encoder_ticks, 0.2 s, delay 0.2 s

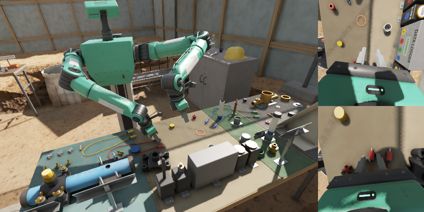R joints 89 -15 -121 63 -58 45 134, 539 258 26, -12 35 -93, 94 33 0, 33. L joints 111 52 -122 96 90 -88 140, 600 408 188, -5 31 -95, 99 16 -1, 30. Torso joints 667. Base. Camera 1227 246 642, -86 5 -51, 10 99 -6
3066,1877,666,2763,1393,2561,3574,33,3311,2636,662,3145,3069,1048,3645,30,667,0,0,2048

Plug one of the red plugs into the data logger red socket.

3055,1874,660,2753,1391,2556,3569,33,3311,2635,663,3144,3069,1048,3645,30,667,0,0,2048
